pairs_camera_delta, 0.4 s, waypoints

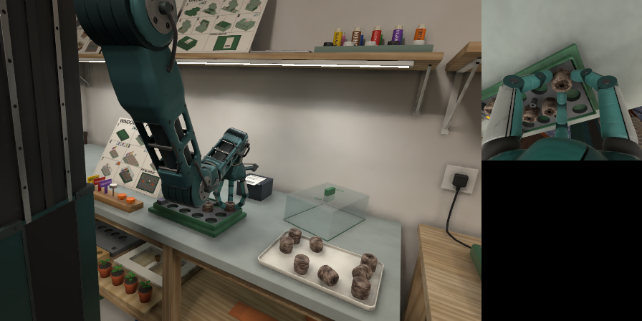R -36 147 939, -7 97 24, 4 24 -97, 36, tips 0 -26 152, 22 13 152, -23 13 152. Base. Camera 421, 7 -97 -24

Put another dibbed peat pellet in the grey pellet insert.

position x=+2 y=-5 z=-3 grip=+5 thumb thumb_x=+0 thumb_y=-3 thumb_z=+0 index index_x=+4 index_y=+2 index_z=+0 middle middle_x=-3 middle_y=+2 middle_z=+0 | base forward=+0 left=+0 turn_left=+0.0
